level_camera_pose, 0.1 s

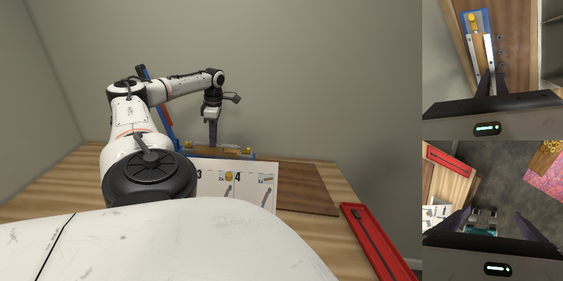R 372 107 -94, 0 100 0, 18 0 -98, 128. L 8 417 647, 0 100 -1, -18 -1 -98, 14. Base. Head 80 32. Camera 567, 0 53 85, 100 0 0
R593527226500600500518500402128 L502604412500600499482499402014 B500500500 E500500

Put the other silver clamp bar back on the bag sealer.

L505605414500600500482500402000
